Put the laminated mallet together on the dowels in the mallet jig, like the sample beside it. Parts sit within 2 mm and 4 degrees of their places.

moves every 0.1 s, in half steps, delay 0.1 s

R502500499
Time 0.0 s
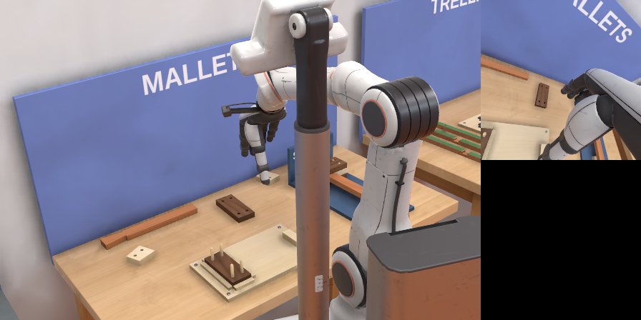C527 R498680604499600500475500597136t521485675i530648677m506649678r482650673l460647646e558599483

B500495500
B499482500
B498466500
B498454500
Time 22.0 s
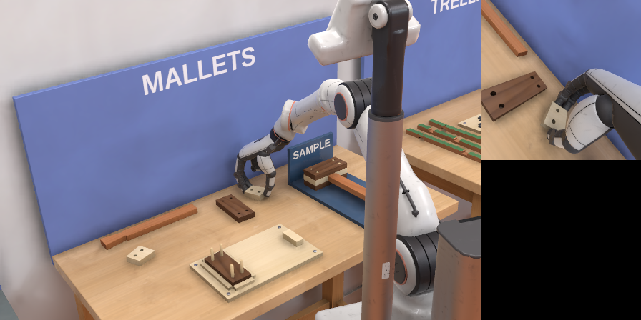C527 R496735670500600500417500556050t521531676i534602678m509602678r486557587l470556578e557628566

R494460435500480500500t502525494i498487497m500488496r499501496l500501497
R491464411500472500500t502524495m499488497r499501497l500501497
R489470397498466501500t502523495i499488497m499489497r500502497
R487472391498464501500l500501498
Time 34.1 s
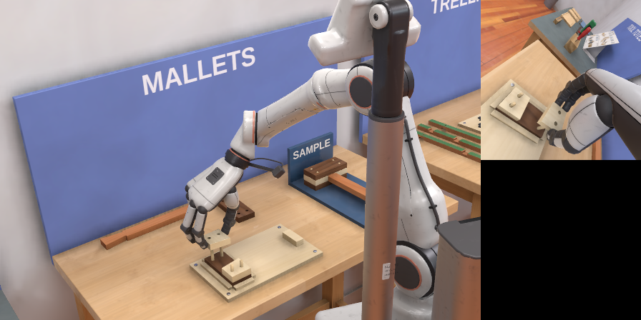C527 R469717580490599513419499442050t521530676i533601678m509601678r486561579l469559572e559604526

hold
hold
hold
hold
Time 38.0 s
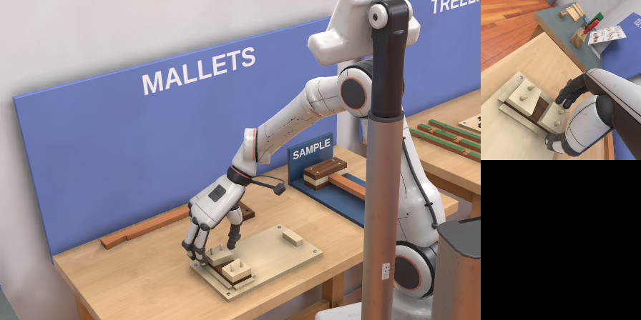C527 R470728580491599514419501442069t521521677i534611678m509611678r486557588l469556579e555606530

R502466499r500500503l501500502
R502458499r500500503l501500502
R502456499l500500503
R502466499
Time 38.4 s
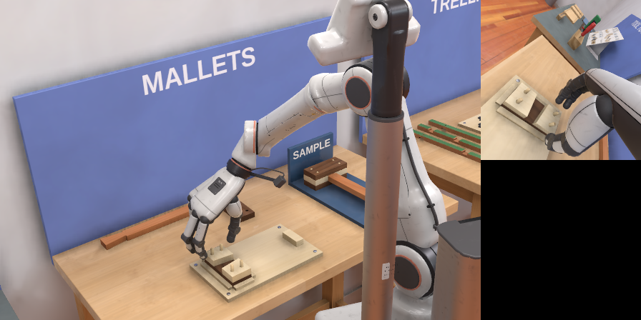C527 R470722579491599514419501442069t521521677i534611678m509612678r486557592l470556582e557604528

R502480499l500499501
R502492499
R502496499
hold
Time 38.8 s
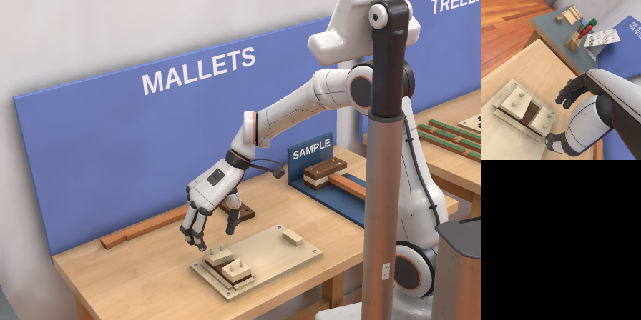C527 R469717580491599514418501442069t521521677i534611678m509612678r486557593l469555584e559603526

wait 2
Rt511506501i501509500m500503501r500500501
Rt549531495i501529498m500521504r500497512l501499504
Rt572562475i503568480m500556499r497518555l499502527
Rt560586450i503574465m498582480r491583574l487542561
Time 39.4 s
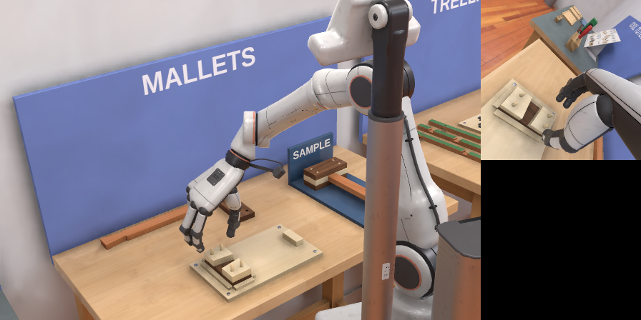C527 R469717580491599514418501442070t542530678i535624678m509619680r486556597l470555585e559603526

Rt510592437i502552467m497575466r490643529l473604541
Rt480565453m498537478l475610503
Rt488527478i501509491m499511491l483568475
Rt494505497i501501499m500495504r500510492l498520485
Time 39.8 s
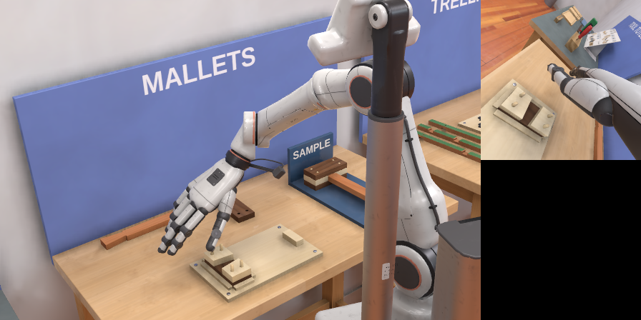C527 R469717579491599514418501442046t590638611i538699642m506710653r476688654l445651640e559604526

Rt496492511i502489511m500456523r501480513l501499501
Rt485482521i502470525m500379511r505413524l507456523
Rt474474523i502464526m501359449r509364479l520398506
Rt468480513i502474516m502409414r509390422l524393456
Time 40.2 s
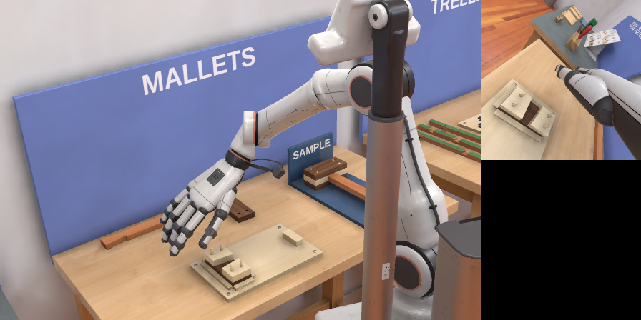C527 R469717579491599514418501442012t578635620i540688653m506648679r477662667l445657636e559603526

Rt478488505i501487507l512437435
Rt489497499i500491504l508487452
Rt498495501m500500494r500500491l504501486
Rt500496502r500502493l501501493
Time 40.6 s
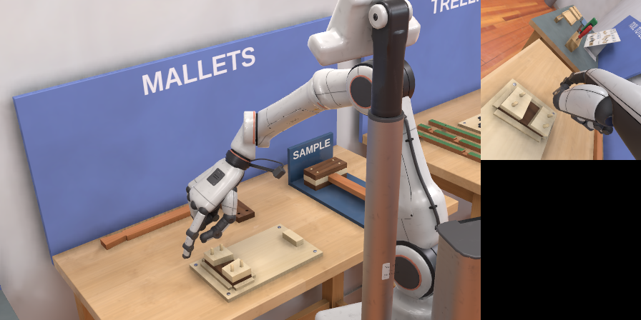C527 R470717579491599514418501442000t547615633i541660671m508557594r486552590l468552584e559603526

R501498502500502500500t501496502
R498500507498504501500r500501498l500501497
R486504525498516499500t499499500
R472508546498528499500t499500500
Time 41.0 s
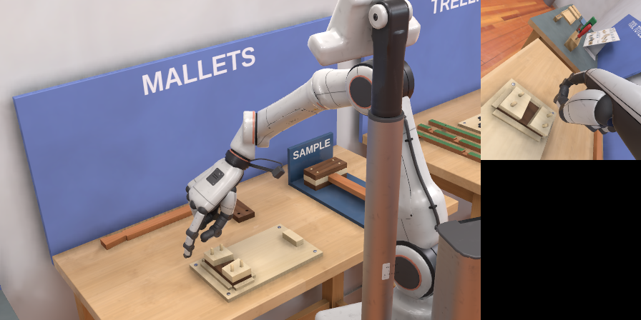C527 R469717580491599513418500443000t547611634i541656672m508557591r486553583l469553577e558604527

R455510567495544497500
R444510587493556498500r500500499
R436510597494562500500
R434510602494566502500
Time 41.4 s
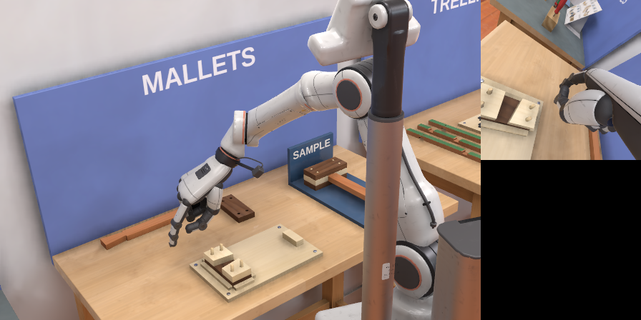C527 R460719594498599510405501470000t546611634i541656672m508557591r486553584l469553577e552608533

R435510600495564504500
R438508595497562503500
R442508587497558505500
R446508580500552506500
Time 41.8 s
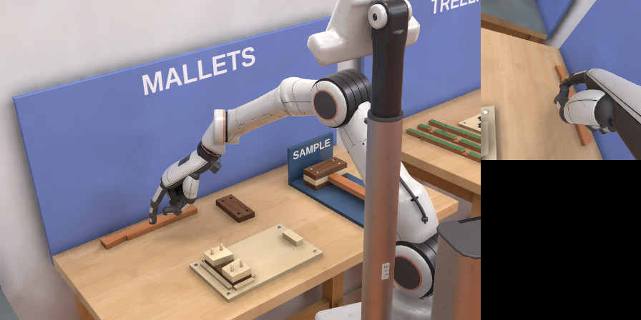C527 R448722613502600503401502512000t546611634i541656672m508557591r486553583l469553577e542617543

R460514564500542506500
R474524539501526504500
R487526520503514503500
R495518506
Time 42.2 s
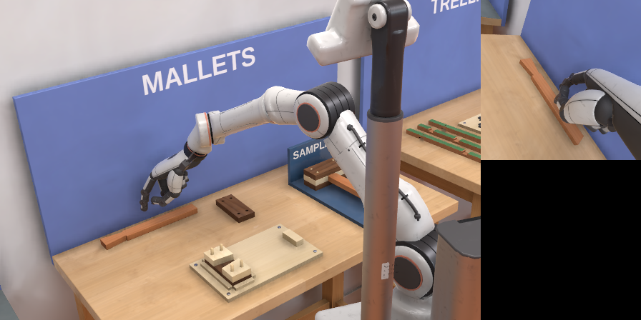C527 R437726629501600498412501547000t546611634i541656672m508557591r486553583l469553577e535625549

R500506500
hold
hold
hold
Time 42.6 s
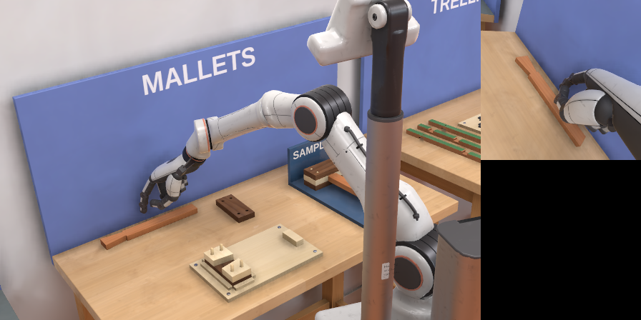C527 R436729630500600500413500549000t546611634i541656672m508557591r486553583l469553577e534626550

R504504499
R504514501
R504528501
R504536501
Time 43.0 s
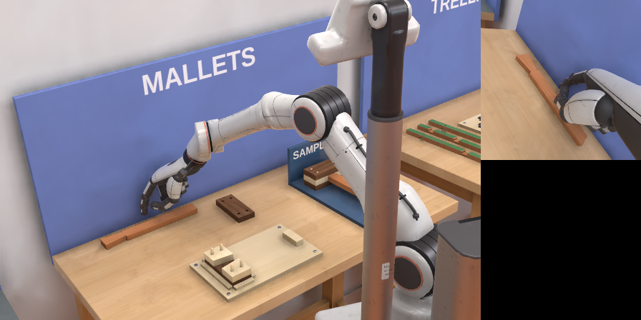C527 R436731630500600500413500549000t546611634i541656672m508557591r486553583l469553577e534627550

R504530501
R502518499
R503506497
R505500494
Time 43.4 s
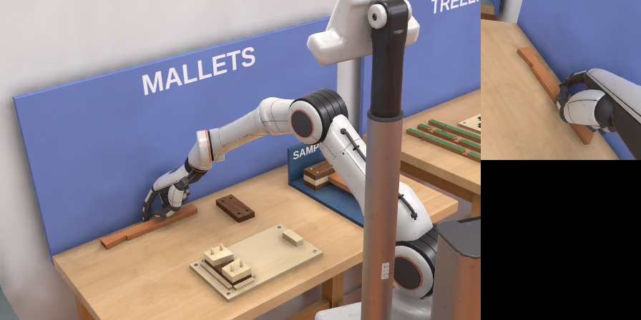C527 R437738631500600500413500549000t546611634i541656672m508557591r486553583l469553577e533629552

R508496491
R512496484
R516498477
R519496474
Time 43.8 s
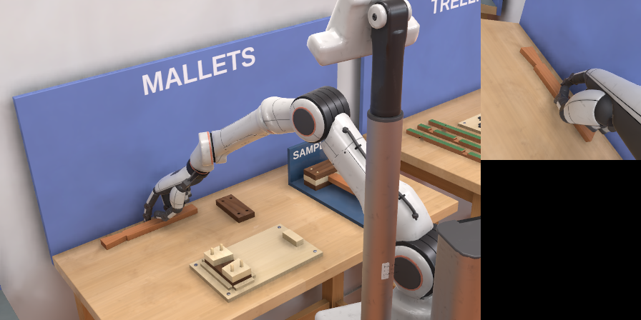C527 R438738628499600500413499549000t546611634i541656672m508557591r486553583l469553577e534627551

R523496471
R524496468
R524498468
R521498471
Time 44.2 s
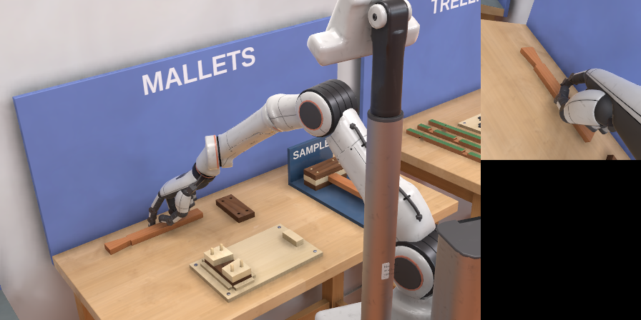C527 R443738622499600500413499549000t546611634i541656672m508557591r486553583l469553577e537622547

R518498476499500498500
R514498483
R509498489
R507498494
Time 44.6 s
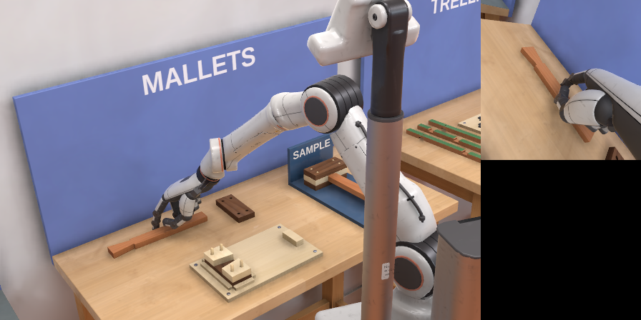C527 R446738618500600500413500550000t546611634i541656672m508557591r486553583l469553577e539619544

R503494497
R502488499
R501474502
R499460502
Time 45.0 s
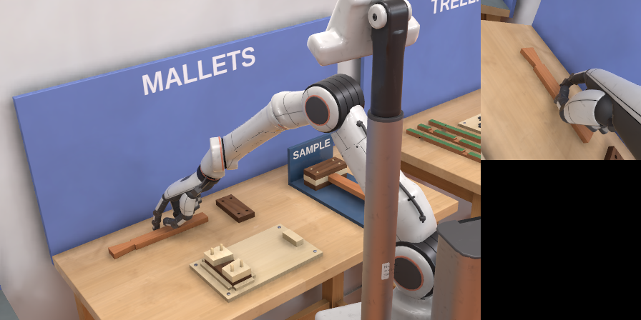C527 R446736617500600500413500549000t546611634i541656672m508557591r486553583l469553577e539618543

R499454504
R499458502
R499470502
R501480502
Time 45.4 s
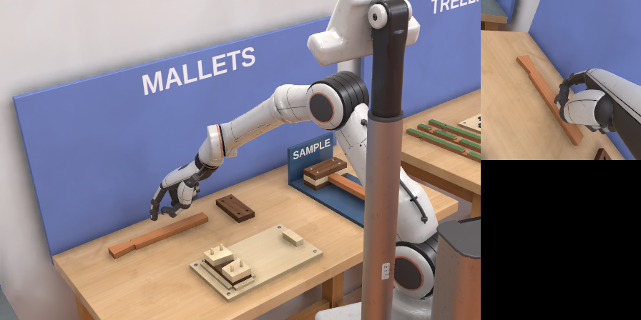C527 R445728618500600500413500549000t546611634i541656672m508557591r486553583l469553577e541616541

hold
hold
hold
Rt500498503m500500501
Rt498478522i498498502m499497516r500501501
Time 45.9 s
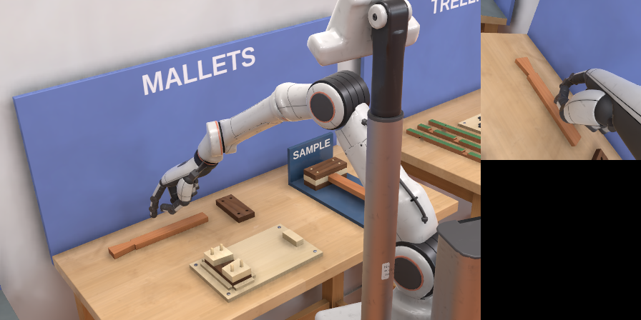C527 R445726619500600500413500549000t546611634i541656672m508557591r486553583l469553577e542616541

Rt491435543i495493504m499515556r500501504l500501501
Rt484399538i494493504m500560579l501500502
Rt482413519i495492504m501590562r500502507l501502506
Rt484440499i497497502m502573526l501501505
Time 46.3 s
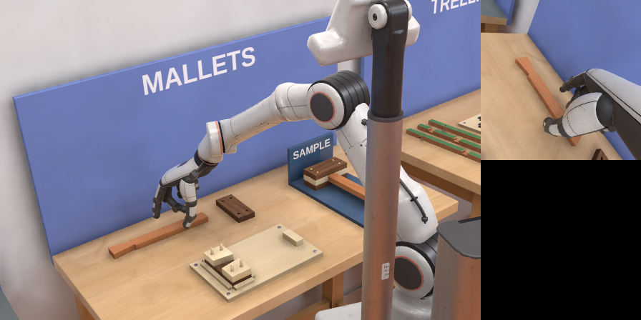C527 R445726618500600500413500549044t538547678i536650676m507574652r486554586l469554578e541616541

Rt490470494i499500500
Rm501511499r500501502l501501502
hold
R501494498t500508501i500496500m500495500r499501502l500501501
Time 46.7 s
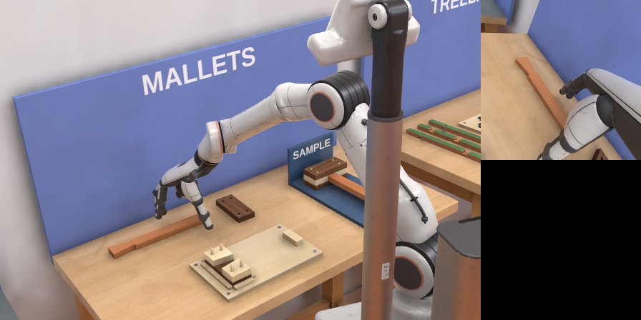C527 R445726618500600500413500549136t521485675i533645678m509648678r486556592l470555584e541616541

R501490498t500511501i500491500m500488500
R498478499500504500500t500512501i500492499m500488500
R492464500500508500500t500512500m500489500
R483468499500516500500t500512500i501494499m500488500
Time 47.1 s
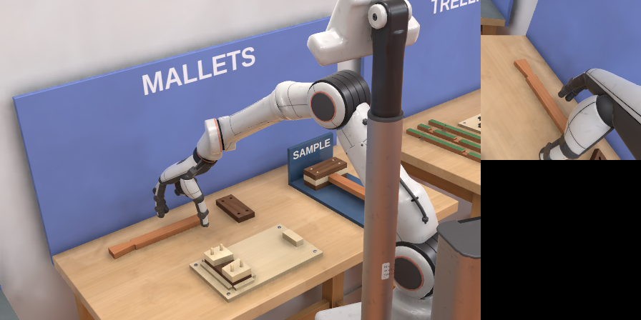C527 R445723618500600500414500551116t522498677i533634679m509636678r486557593l469556585e542615540

R470490498500524500500t500511500i501489500m500488500
R462510498500530500500t500511500i500488500m500488500
R456518500502534499500t500511500i500488500m500488500
R458516500502534499500t500510500i500488500m500488500
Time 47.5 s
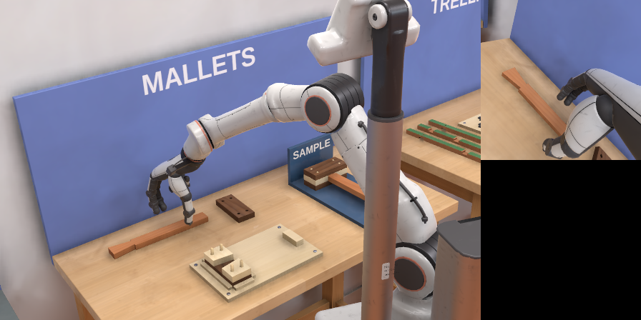C527 R438722619500600499426501567087t522513677i534622678m509620678r486557593l469556585e538617539

R460518499502530501500t500509500i500488500m500488500
R465518500502526501500t500509500i500488500m500489500
R475518499502520499500t500509500i500495500m500494500
R489512497502512499500t500502500i500495500m500496500
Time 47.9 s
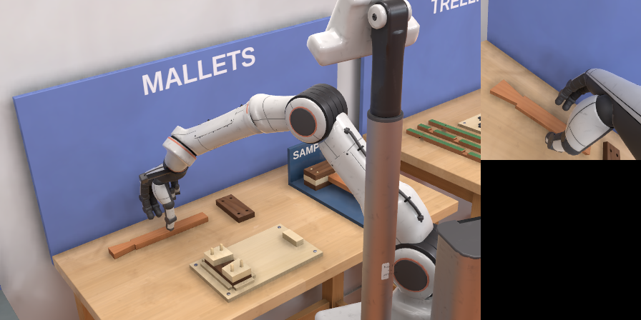C527 R429726619500600499442501581060t522525677i534606678m509605678r486557593l469556585e531622539

Rt500503500i500497500
R501498498t500501500i500498500
Rt500507499i500497499m500497499r500501498l501500498
Rt500501500i500499500m500500499r500500501l501500500
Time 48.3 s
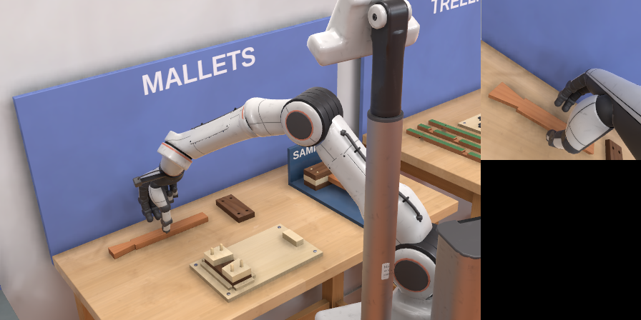C527 R428728619500600500445500583053t522528677i534603678m509602678r486557593l469556585e528623539

Rt500501500m500501500r500500501
R502500499
R504506499
R504514499
R504528499
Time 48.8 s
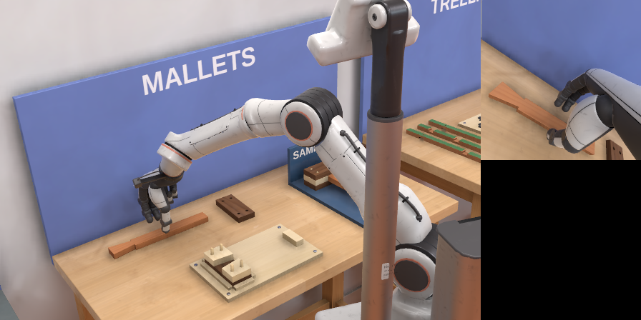C527 R428729619500600500445500583051t522530677i534603678m509603678r486557594l470556585e528624539

R504534499
R504526499
R504512499
hold
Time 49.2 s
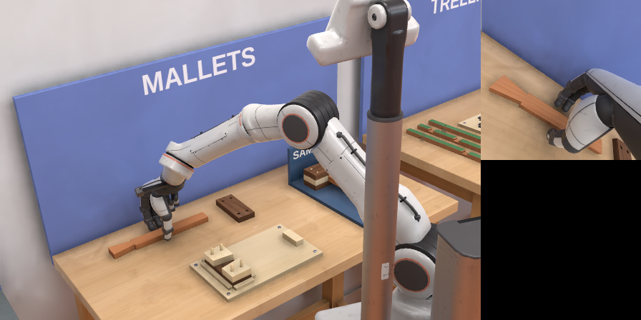C527 R428735619500600500445500583051t522530677i534602678m509603678r486557594l470556585e527626540

hold
hold
R501498498t500504500i500495500m500496500
R501500498t500510500i500490500m500490500
Rt500512500i500487500m500488500
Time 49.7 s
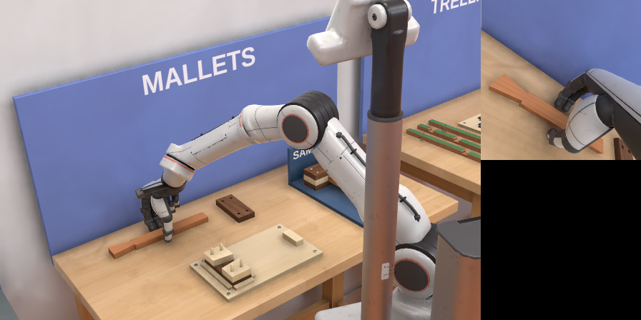C527 R429736619500600500445500583049t522531677i534601678m509602678r486557594l470556585e527626541

Rt500511500i500489500m500488500
Rt500499500i500494500m500495500
Rt500505499i499497499m500498499
Rt501516495i498494497m500495497r500501496l500500497
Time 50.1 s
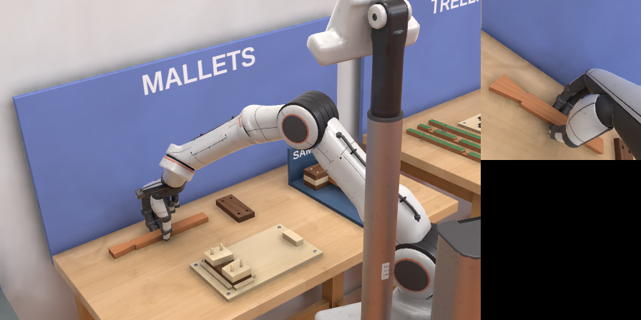C527 R428736619500600500445500583030t522540677i534590679m509591679r486557594l470556585e526626541

Rt502527492i498490496m499491495r500500496l501500496
Rt503527491i498488496m499489495r500500496
R504494499t503527492i498486496m499487495r500500496l501501496
R508486498r500500496
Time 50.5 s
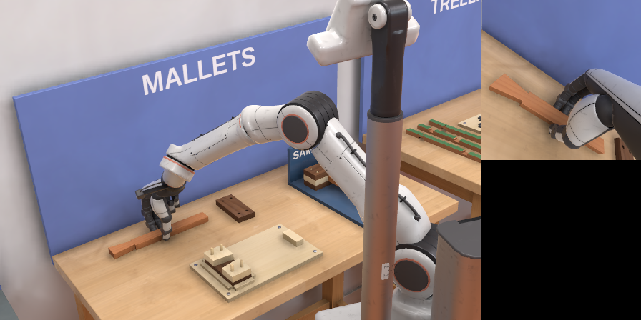C527 R428736619500600500445500583027t521542676i533590678m509590678r486557590l470556581e526626541

R521474492r500501496l501501497
R537464483r500501496l500501497
R561460472
R581462462500498500500r500501496l500501497
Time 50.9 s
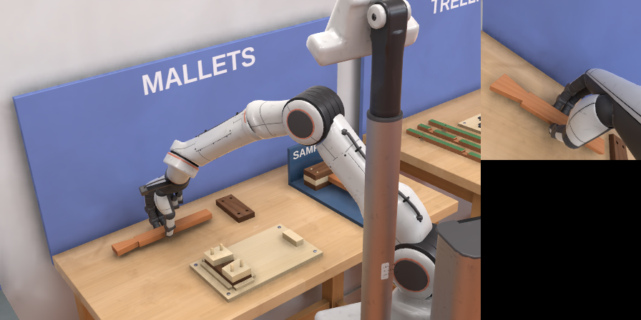C527 R433732617500600500445500583027t521542676i533590678m509590678r486558585l470557577e530621538

R597462455
R603462454r499501497l500501497
R605464453
R607466451498498499500r499502499
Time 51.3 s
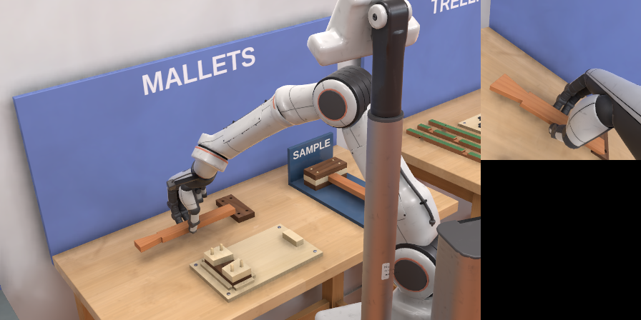C527 R452724608499600501444498583027t521542676i533590678m509590678r486559581l469559574e546609529

R607466451
R607466453
R607472453497498497500
R601482452
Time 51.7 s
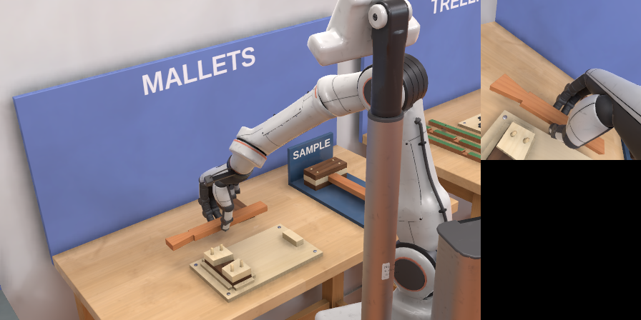C527 R475717598498600501443498582027t521542676i533590678m509590678r485560580l469559572e565600515

R592488457
R577496465
R554516476
R532534487
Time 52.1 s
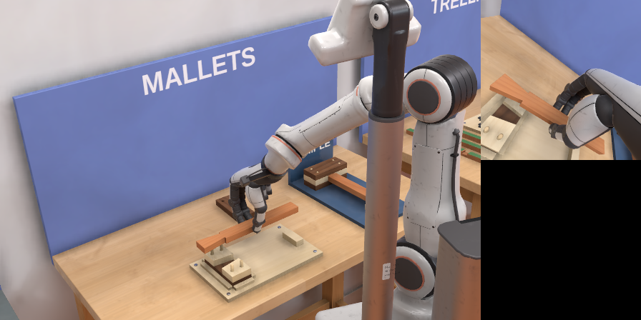C527 R494715589499600501442498582027t521542676i533590678m509590678r485560580l469559572e580598501

R513530494
R506518498499498498500
hold
hold
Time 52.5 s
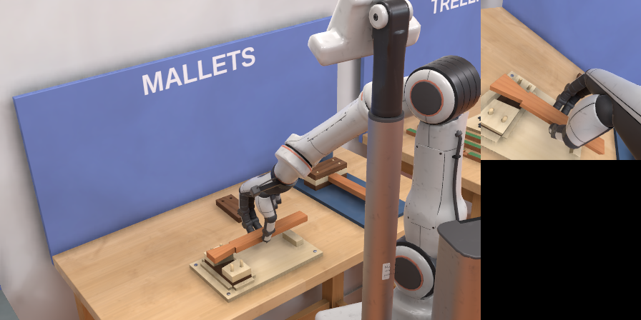C527 R498721587500600500442500581027t521542676i533590678m509590678r485560580l469559572e580598502

hold
R500498500
Rt502526492r500501499
R504502499
R506506500
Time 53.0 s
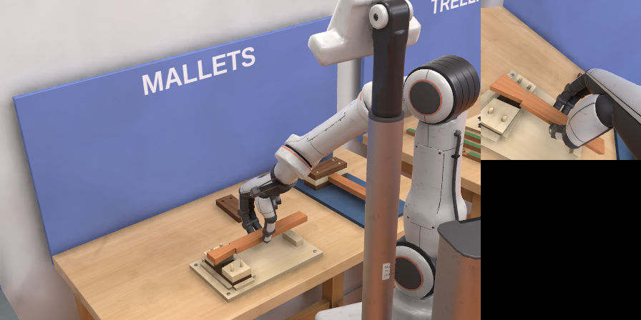C527 R498721587500600500442500581027t521542676i533590678m509590678r485560580l469559572e580598502

R509508502498500501500
R509508502
R509506502498502501500
R507506502
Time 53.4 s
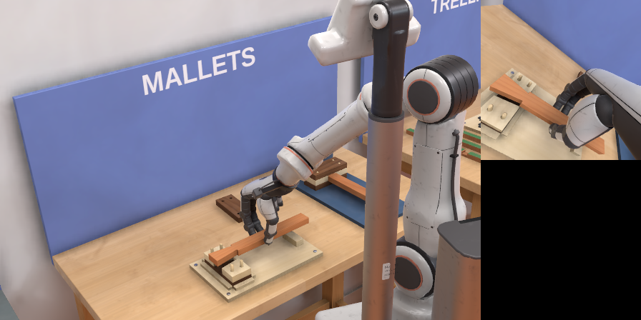C527 R499723587500600499442500581027t521542676i533590678m509590678r486561579l469559572e579598502

R504506501
R502506499
R502506499
R502508499
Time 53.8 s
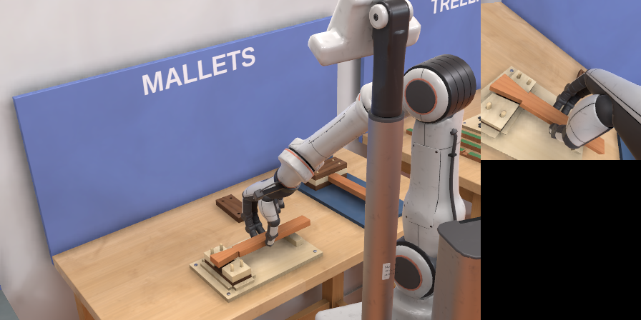C527 R500724588500600499442501582027t521542676i533590678m509590678r486561579l469559572e578598503

R502510499
R502508499
R502508499
R502508499
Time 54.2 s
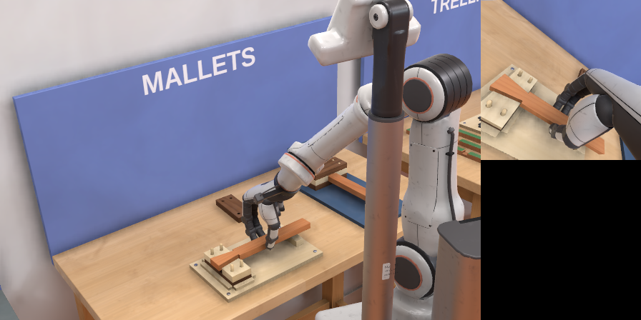C527 R500727588500600499442501582027t521542676i533590678m509590678r486561579l469559572e577598505

R502510499
R502508499
hold
hold
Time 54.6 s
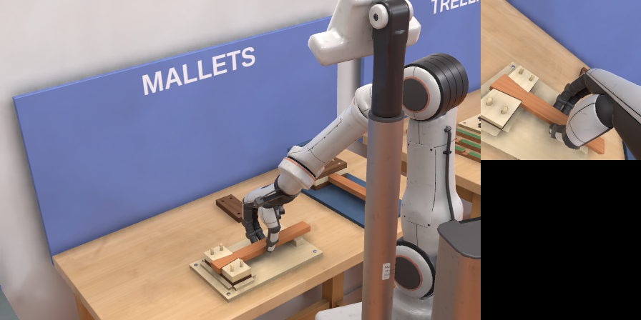C527 R500729588500600499442501582027t521542676i533590678m509590678r486561579l469559572e576598506

Rt501525492m500488495
Rt500512497i499494498m500494498
Rt501500500i500501500m499500500
Rt500499500m500501500
Rt500499500i500502500m500502500
